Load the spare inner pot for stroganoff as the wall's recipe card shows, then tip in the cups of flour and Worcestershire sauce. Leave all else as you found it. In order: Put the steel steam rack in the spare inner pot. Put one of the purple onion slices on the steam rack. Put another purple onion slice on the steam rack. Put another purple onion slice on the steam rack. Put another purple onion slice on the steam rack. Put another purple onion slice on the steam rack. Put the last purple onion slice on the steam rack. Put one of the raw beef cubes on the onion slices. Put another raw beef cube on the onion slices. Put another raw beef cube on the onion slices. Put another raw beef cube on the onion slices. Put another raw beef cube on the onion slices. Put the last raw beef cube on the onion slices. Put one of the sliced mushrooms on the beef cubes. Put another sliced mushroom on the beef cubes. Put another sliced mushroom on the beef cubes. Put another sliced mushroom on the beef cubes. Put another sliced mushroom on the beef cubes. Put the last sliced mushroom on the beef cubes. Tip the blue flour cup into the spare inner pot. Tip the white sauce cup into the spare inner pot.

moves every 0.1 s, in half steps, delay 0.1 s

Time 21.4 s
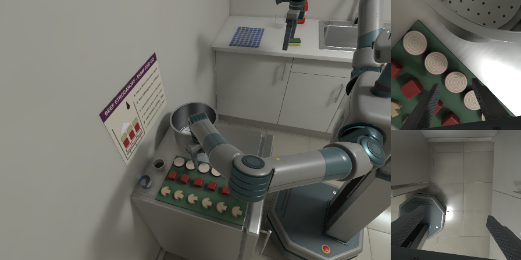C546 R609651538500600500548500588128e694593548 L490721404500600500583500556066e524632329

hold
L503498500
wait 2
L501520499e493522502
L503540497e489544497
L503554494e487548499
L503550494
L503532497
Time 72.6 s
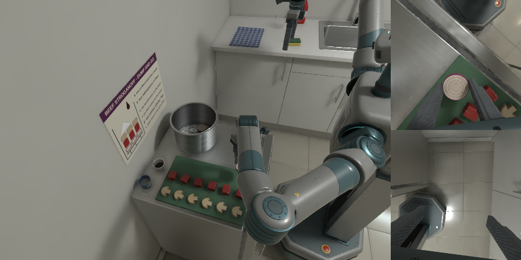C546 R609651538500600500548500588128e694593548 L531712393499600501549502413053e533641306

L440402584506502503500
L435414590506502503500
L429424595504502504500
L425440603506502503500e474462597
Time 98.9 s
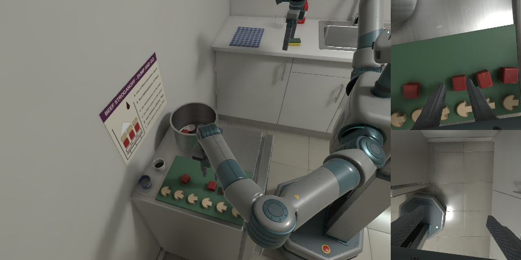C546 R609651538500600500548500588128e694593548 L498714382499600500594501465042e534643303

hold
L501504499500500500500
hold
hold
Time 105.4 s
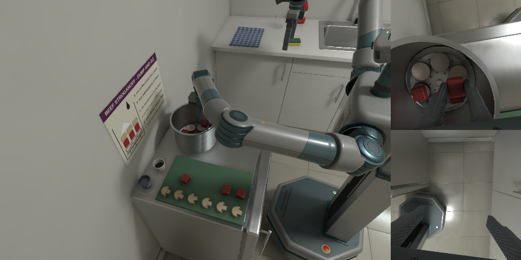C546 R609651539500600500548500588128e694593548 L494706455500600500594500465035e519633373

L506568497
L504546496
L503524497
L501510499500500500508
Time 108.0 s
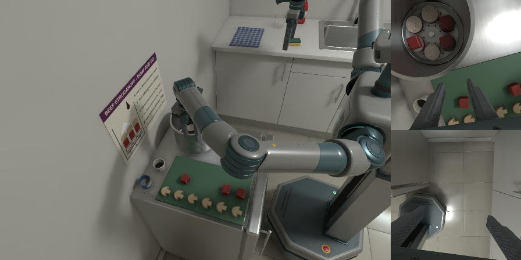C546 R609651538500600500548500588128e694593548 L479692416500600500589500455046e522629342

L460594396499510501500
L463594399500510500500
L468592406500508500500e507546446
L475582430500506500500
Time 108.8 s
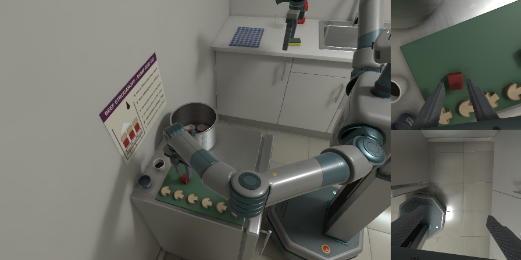C546 R609651538500600500548500588128e694593548 L468719389501600500585500448046e523644324

hold
hold
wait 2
L503496503
hold
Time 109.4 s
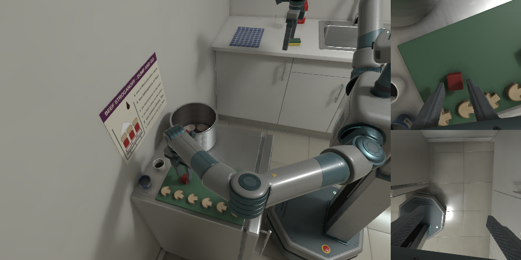C546 R609651538500600500548500588128e694593548 L468721389500600500585500448046e523645324

hold
L501498501
hold
hold
L501516499
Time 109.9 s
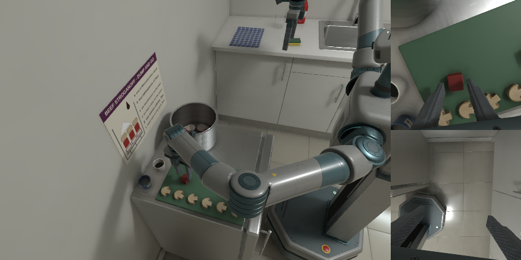C546 R609651538500600500548500588128e694593548 L468721389500600500585500448046e523645324

L501532499
L501542499500502500500
L501540499
L500526500
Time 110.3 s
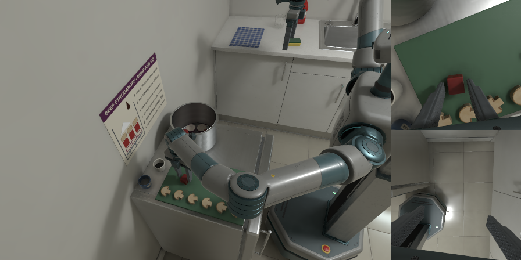C546 R609651538500600500548500588128e694593548 L468726389500600500585499447046e522646324

L503512500501500501500
L503502500
hold
hold
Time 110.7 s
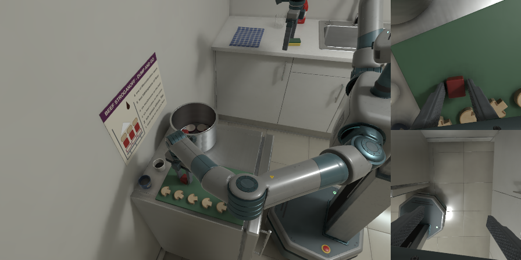C546 R609651538500600500548500588128e694593548 L468729389500600500585500447046e522648324

L501498499500500500497
L501498499500500500496
L501498499500500500497
hold
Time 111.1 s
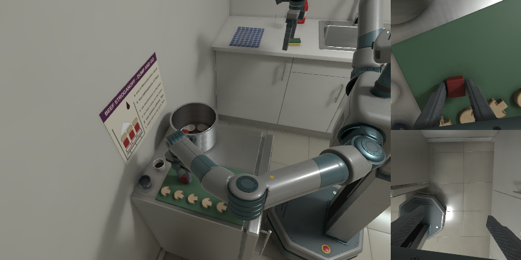C546 R609651538500600500548500588128e694593548 L468729389500600500585500447042e522648324

L503498500500500500497
hold
L503498500500500500497
hold
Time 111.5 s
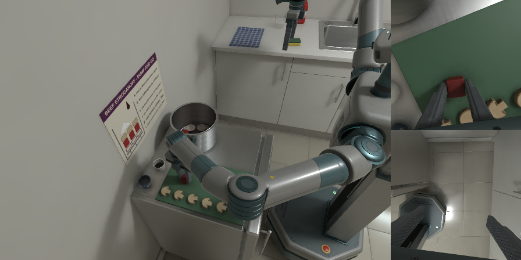C546 R609651538500600500548500588128e694593548 L468729389500600500585500447035e522648324

hold
L501498499500500500497
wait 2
L503474500
L503448503
L503414514
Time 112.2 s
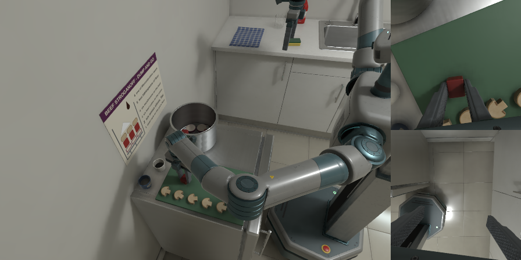C546 R609651538500600500548500588128e694593548 L468729389500600500585500447034e522648324

L505394527e499452527
L507384551e496446545
L509384569e493442562
L511388582
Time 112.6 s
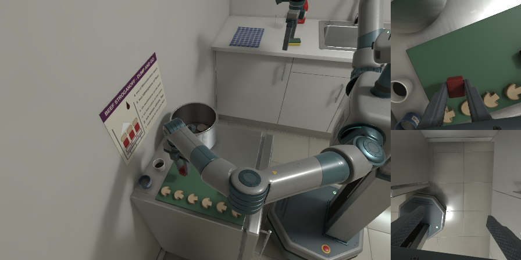C546 R609651538500600500548500588128e694593548 L468713393500600500585500447034e523641327

L511390587
L513400594
L514414604
L516440617
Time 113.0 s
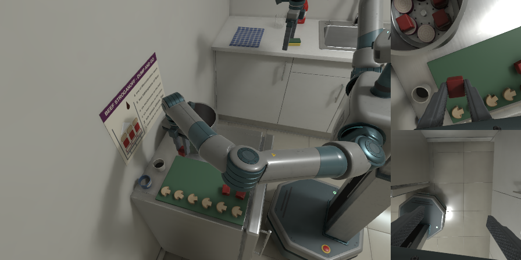C546 R609651538500600500548500588128e694593548 L470695407500600500585500447034e521632339

L516466628
L516484634e497486632
L517494637
L515496635
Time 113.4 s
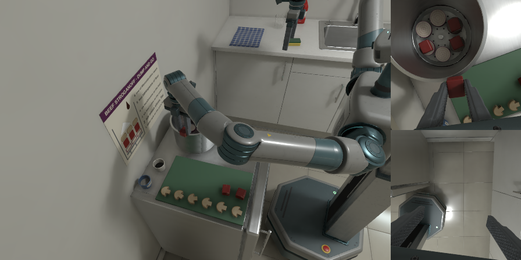C546 R609651538500600500548500588128e694593548 L472687428501600500585499447034e520628358

L517498637
L515498633
L515500627
L511498604
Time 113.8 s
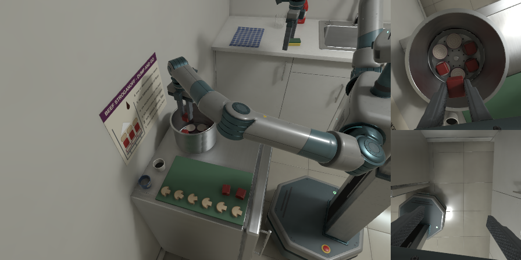C546 R609651539500600500548500588128e694593548 L473687448501600500585499447034e521628381

L511498579
L507498545
hold
hold
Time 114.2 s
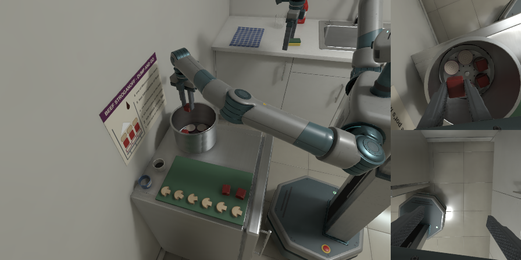C546 R609652539500600500548500588128e694593548 L475687466501600500585499447034e526630398

hold
hold
hold
hold
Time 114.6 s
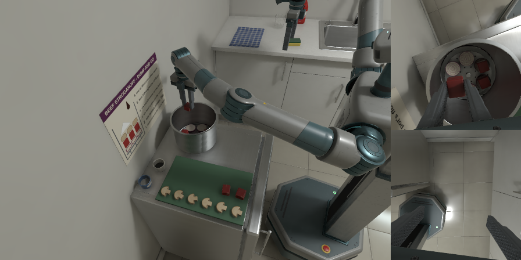C546 R609651538500600500548500588128e694593548 L475687467500600500585500447034e526630399

hold
L501498493
hold
hold
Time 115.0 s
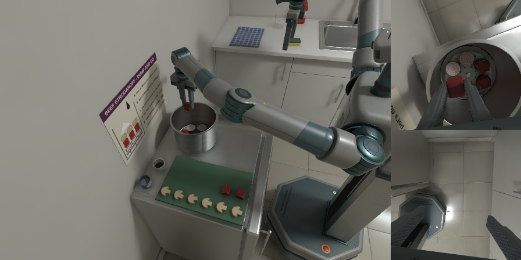C546 R609651539500600500548500588128e694593548 L475687467500600500585500447034e526630399

hold
hold
L503520497
L501546499
L499582501
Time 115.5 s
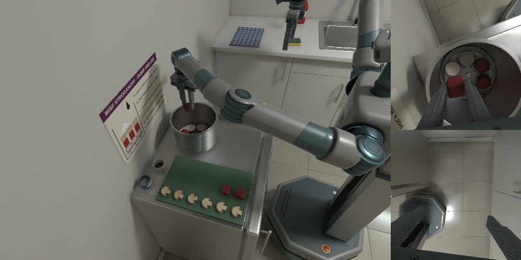C546 R609651539500600500548500588128e694593548 L475688467500600500585500447034e525630398

L497606503
L497622506
L499626504
L499614504
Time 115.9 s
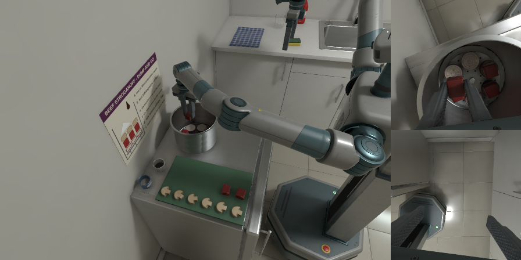C546 R609651539500600500548500588128e694593548 L474706468500600500585500447034e523638397

L499594501
L497568500e499536510
L501546499
L501524499
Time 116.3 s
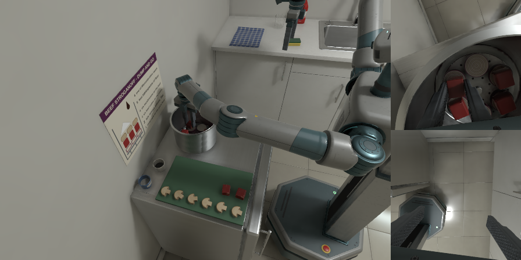C546 R609651539500600500548500588128e694593548 L474722469500600500585500447034e521648397

L503510497501500501508
L500502497
hold
L500498497500500500500
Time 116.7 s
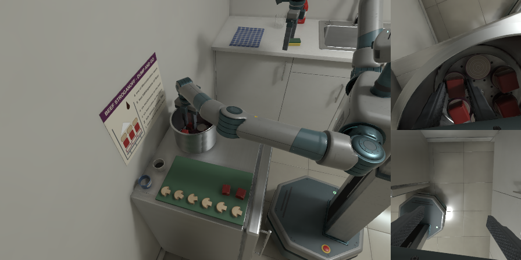C546 R609651539500600500548500588128e694593548 L474724469500600500585500447042e521648397

hold
hold
hold
L503476494
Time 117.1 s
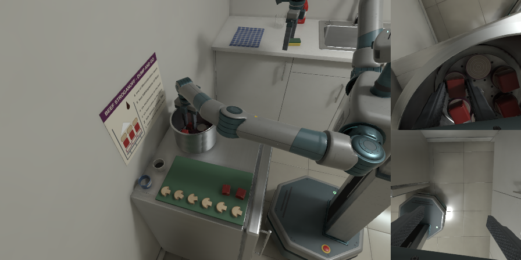C546 R609651539500600500548500588128e694593548 L474724469500600500585500447042e521649397

L504450493
L504414493
L505390491
L505372489
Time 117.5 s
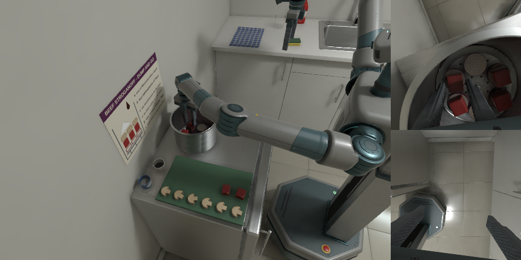C546 R609651539500600500548500588128e694593548 L474716468500600500585500447042e521645397

L508368486
L515372470500498500500
L521386448500494500500
L533418416500490500500
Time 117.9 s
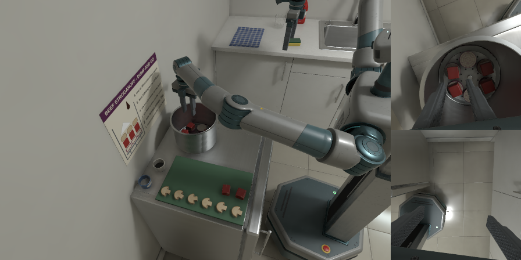C546 R609651539500600500548500588128e694593548 L475697467500600501585501447042e523634395

L542454391500488500503e485454376
L549482376499488499500
L552498370499488499500
L553504368500488497500
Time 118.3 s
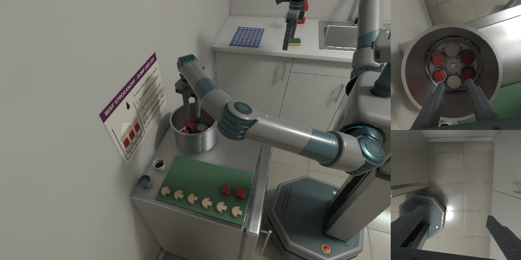C546 R609651538500600500548500588128e694593548 L482686449499600500588501453045e522625375

L553508368500488497500
L553512368500488497500
L553520371500488497500
L552530373499486499500e518516374
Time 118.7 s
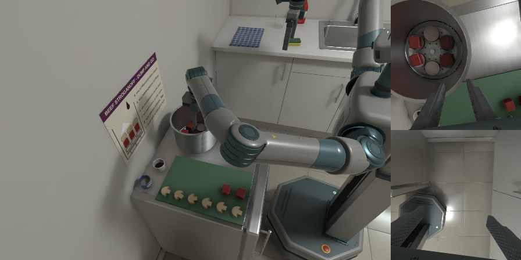C546 R609651538500600500548500588128e694593548 L491688427499600501591501460045e522624350

L552538375499486499500e522522378
L549546378499486499500e526528382
L549554381500488497500e529536385
L548562385500488497500e531546389
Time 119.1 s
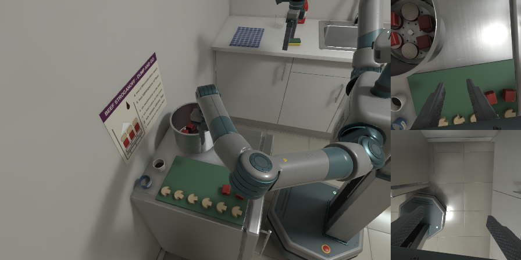C546 R609651538500600500548500588128e694593548 L499694407498600500594502467045e526627328

L546566387500488497500e534552394
L545570388499488499500e539556394
L545572391499488499500
L544572395499488499500
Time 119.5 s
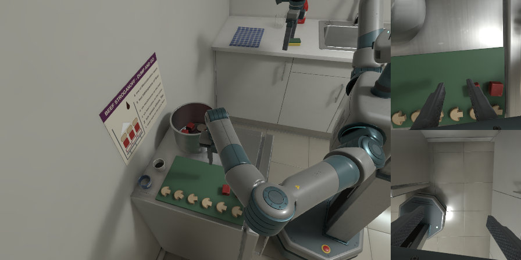C546 R609651538500600500548500588128e694593548 L507706388499600501596501473045e532636309

L540570406499488499500
L531566430
L519556457
L509538481
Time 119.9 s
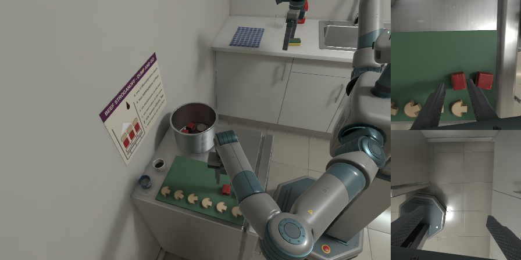C546 R609651538500600500548500588128e694593548 L512716375500600500598501479045e540646294

hold
hold
L503498500
hold
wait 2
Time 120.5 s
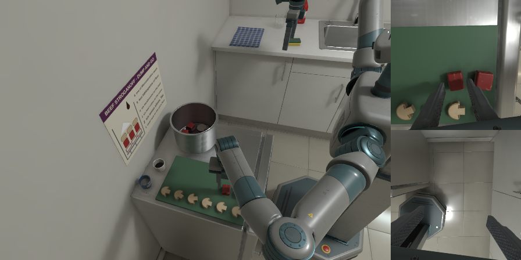C546 R609651538500600500548500588128e694593548 L513721373500600500598500479045e541648293

hold
L500498503
hold
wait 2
L503498500
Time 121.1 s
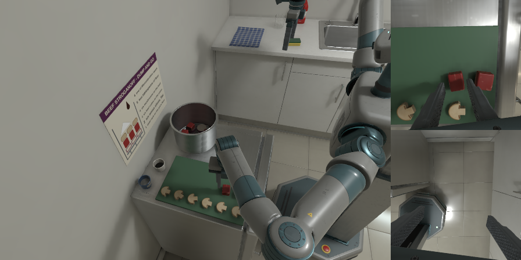C546 R609651538500600500548500588128e694593548 L513721373500600500598500479045e541648293

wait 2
L503516500500498500500
L503532500
L503542500500496500500
L504540498
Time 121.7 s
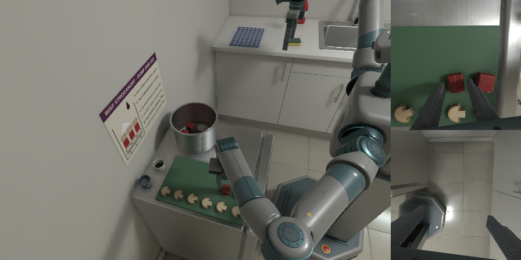C546 R609651538500600500548500588128e694593548 L513724373500600500598500480045e541649293

L501526499e497500503
hold
hold
L503498500
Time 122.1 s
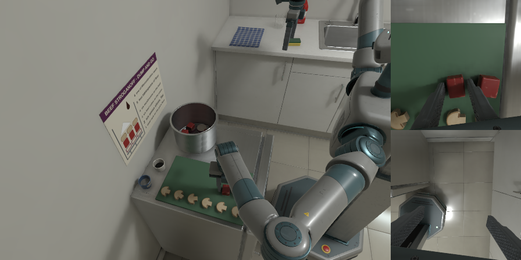C546 R609651538500600500548500588128e694593548 L513729373500600500598500481045e541650293

hold
L503498500500500500497
L503498500500500500496
hold
L503498500501500501497
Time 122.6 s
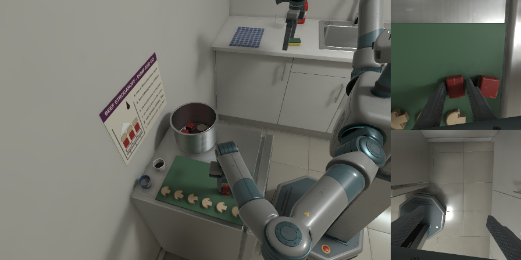C546 R609651538500600500548500588128e694593548 L513729373500600500598500481041e541649293

hold
L501498499500500500497
hold
L500498500500500500497
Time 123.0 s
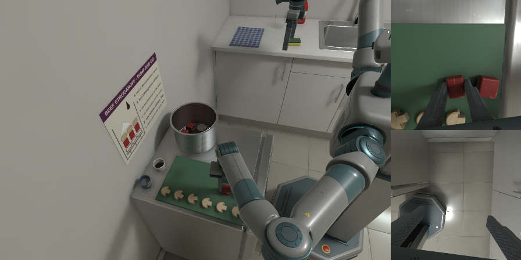C546 R609651538500600500548500588128e694593548 L514729373500600500598500481035e541650293

hold
hold
L503498500
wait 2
L503474500
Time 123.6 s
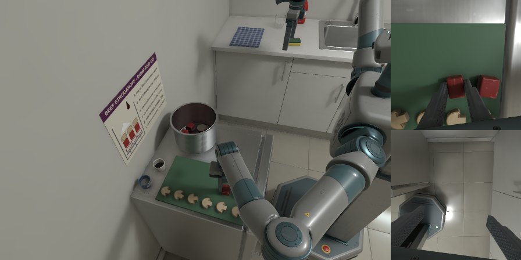C546 R609651538500600500548500588128e694593548 L513729373500600500598500481034e541649293

L500450503500498500500
L492418517500492500500
L483402536500486500500
L471396560500480500500
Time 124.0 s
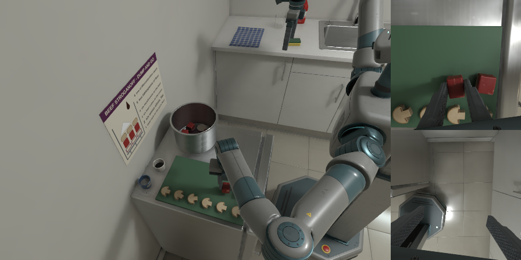C546 R609651538500600500548500588128e694593548 L513723374500600500598500483034e541648293

L461400579500476500500e458434579
L454406589500474500500e455428597
L452412595500472500500
L450418599500472500500
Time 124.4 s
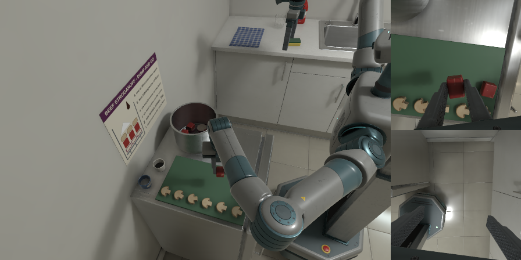C546 R609651538500600500548500588128e694593548 L507706385500600500600500495034e535638304

L448424602500472500500
L445434608500472500500
L442444611500472503500e470454625
L440458616500472503500e473462631
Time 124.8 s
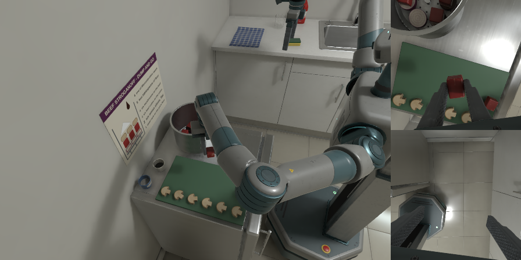C546 R609651538500600500548500588128e694593548 L499694399501600500600499510034e528628322

L440468619500472503500e476472637
L438482621501474501500e477486641
L438490621501474501500
L438496618501474501500
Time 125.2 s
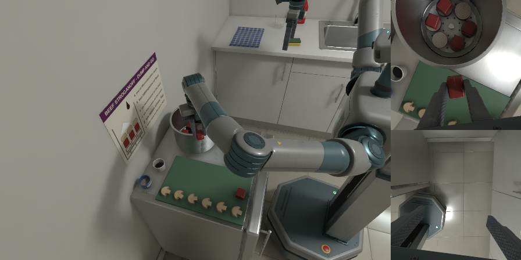C546 R609651538500600500548500588128e694593548 L487687421501600499596499527034e523623345

L441498612500474503500
L450500593502478504500
L464500570502484504500
L478498540
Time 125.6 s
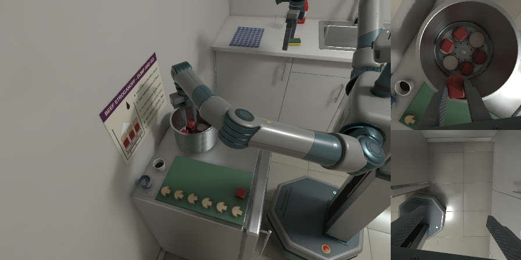C546 R609651539500600500548500588128e694593548 L477687440501600499591499541034e521624368

hold
L496498502501498501500
hold
hold
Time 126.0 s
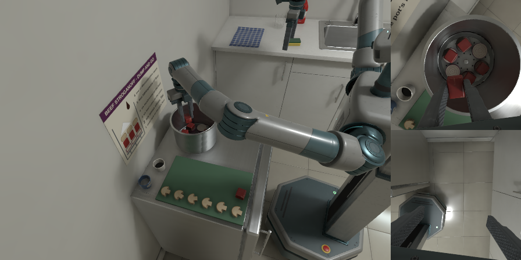C546 R609651539500600500548500588128e694593548 L474687446500600500589500545034e522625375

hold
hold
hold
L503498494
hold
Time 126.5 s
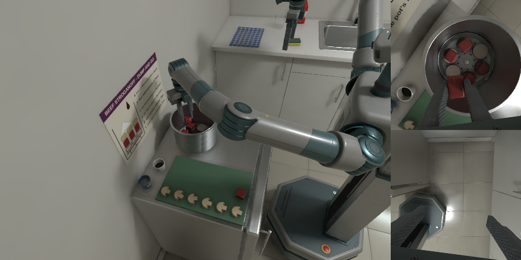C546 R609651539500600500548500588128e694593548 L474687446500600500589500545034e522625375

hold
hold
hold
L501520496
L500546494
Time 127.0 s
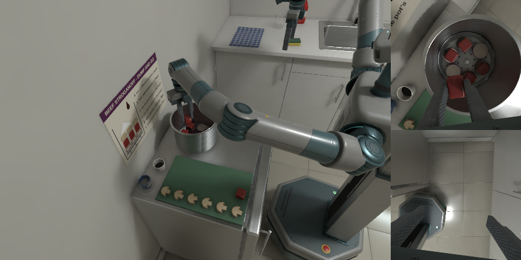C546 R609651539500600500548500588128e694593548 L474687445500600500589500545034e522625374

L498582493
L496606493
L495622490e482556496
L497626492
